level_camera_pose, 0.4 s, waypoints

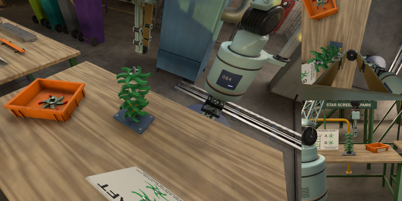R -18 238 616, -1 100 0, 50 1 87, 42. Base. Camera 1320, 5 68 74, 100 -8 0
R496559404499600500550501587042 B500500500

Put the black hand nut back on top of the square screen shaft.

R493547386501600499514500599026 B500501500
